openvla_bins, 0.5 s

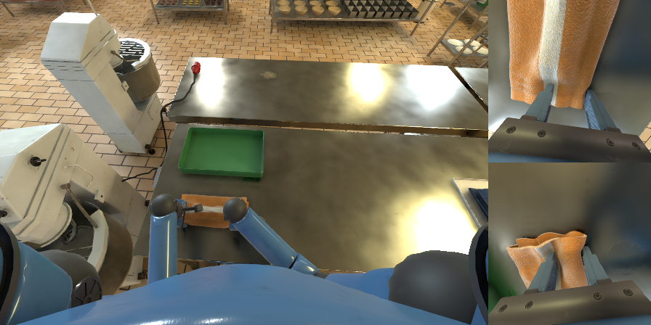R -26 239 809, 1 42 91, -4 91 -42, 44. L -248 228 814, 0 41 91, -4 91 -41, 54. Base. Head 0 57. Camera 830, 0 -54 -84

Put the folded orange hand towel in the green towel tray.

128 124 130 128 128 128 59 128 123 130 129 129 127 68 128 128 128 128 128
